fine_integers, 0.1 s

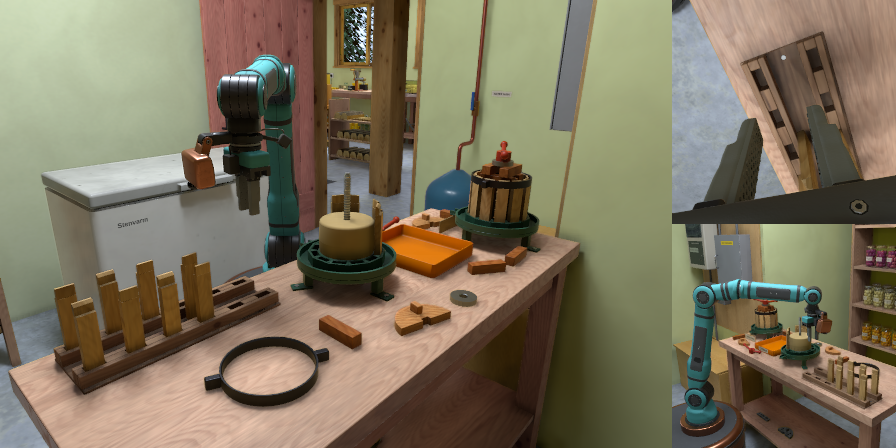R 720 37 216, -1 0 -100, 73 68 -1, 34. Base. Camera 1661 273 500, -95 -5 -32, -6 100 0
72037,3744,21589,-12554,-28754,75,3402,0,0,0

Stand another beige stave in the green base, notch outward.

77292,-1789,20146,-10801,-29539,53,3402,1,-1,-1
